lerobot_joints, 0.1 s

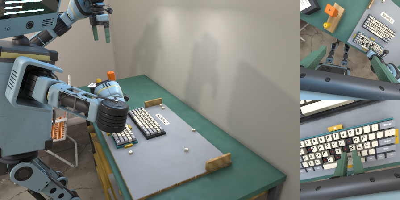R joints 77 70 -77 141 63 -88 88, 324 -287 930, 15 -5 -99, -30 -95 0, 13. L joints 135 -7 -73 57 -71 115 -107, 426 -70 1316, 0 0 -100, 0 -100 0, 110. Torso joints 479. Base. Camera -163 -1144 1516, 58 70 -43, 75 -66 -5
{"right_j1.pos": 76.5, "right_j2.pos": 70.1, "right_j3.pos": -76.9, "right_j4.pos": 140.9, "right_j5.pos": 62.8, "right_j6.pos": -87.8, "right_j7.pos": 87.9, "right_grip.pos": 12, "left_j1.pos": 135.2, "left_j2.pos": -7.0, "left_j3.pos": -73.1, "left_j4.pos": 57.0, "left_j5.pos": -71.2, "left_j6.pos": 115.1, "left_j7.pos": -107.3, "left_grip.pos": 100, "t1.pos": 478.5, "forward.pos": 0.0, "left.pos": 0.0, "turn_left.pos": 0.0}

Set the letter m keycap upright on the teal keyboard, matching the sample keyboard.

{"right_j1.pos": 75.8, "right_j2.pos": 69.7, "right_j3.pos": -77.4, "right_j4.pos": 140.7, "right_j5.pos": 61.6, "right_j6.pos": -87.4, "right_j7.pos": 87.8, "right_grip.pos": 8, "left_j1.pos": 135.2, "left_j2.pos": -7.0, "left_j3.pos": -73.1, "left_j4.pos": 57.0, "left_j5.pos": -71.2, "left_j6.pos": 115.1, "left_j7.pos": -107.3, "left_grip.pos": 100, "t1.pos": 478.5, "forward.pos": 0.0, "left.pos": 0.0, "turn_left.pos": 0.0}
